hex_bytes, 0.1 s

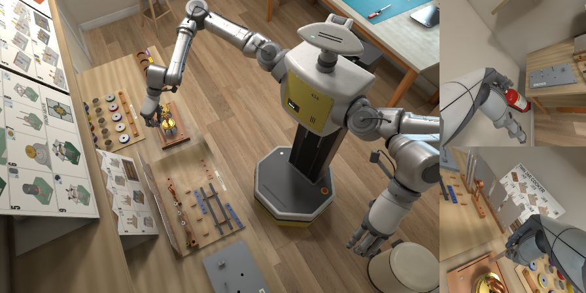R -376 1028 766, 1 100 1, -53 2 -85, 2, tips 17 41 134, 26 58 134, 6 60 134, -11 45 62. L 314 775 201, 0 100 0, 58 0 82, 104, tips 9 10 133, 25 -112 135, 6 -113 136, -11 -113 131. Base. Camera 2061, -7 85 52, 100 8 0

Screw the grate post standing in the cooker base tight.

80A807800812801A49FFF7FE81D7E87FD7E97F18027F47F4800800800800800800800800800007800800800800800800800800800800800800800800800
